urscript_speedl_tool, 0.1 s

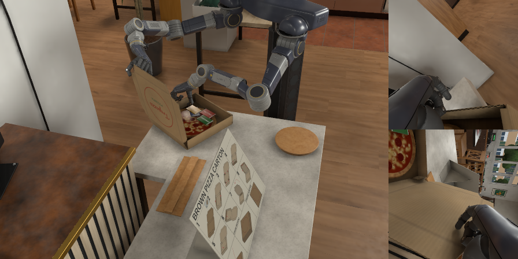R -296 843 1447, -44 63 -63, 84 5 -54, 38, tips 15 11 113, 15 83 114, 6 44 74, -10 40 66, -22 39 60. L -122 1088 1597, -14 99 -10, 92 9 -39, 38, tips 15 -10 113, 15 -83 114, 6 -44 76, -10 -40 66, -21 -39 60. Base. Camera 1121, -3 62 79, 100 5 0

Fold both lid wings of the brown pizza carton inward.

speedl(in_tool([0.001, -0.004, 0.002, 0.00, 0.00, 0.00]), a=5) # right
rq_move(155) # right
set_thumb([0.000, 0.000, 0.000]) # right
set_index([0.000, 0.000, 0.000]) # right
set_middle([0.000, 0.000, 0.000]) # right
set_ring([0.000, 0.000, 0.000]) # right
set_little([0.000, 0.000, 0.000]) # right
speedl(in_tool([-0.058, 0.015, -0.152, 0.02, -0.07, -0.01]), a=5) # left
rq_move(155) # left
set_thumb([-0.004, -0.014, 0.000]) # left
set_index([0.000, 0.000, 0.000]) # left
set_middle([0.010, 0.003, -0.007]) # left
set_ring([0.000, 0.000, 0.000]) # left
set_little([0.000, 0.000, 0.000]) # left
set_base([0.000, 0.000, 0.00])
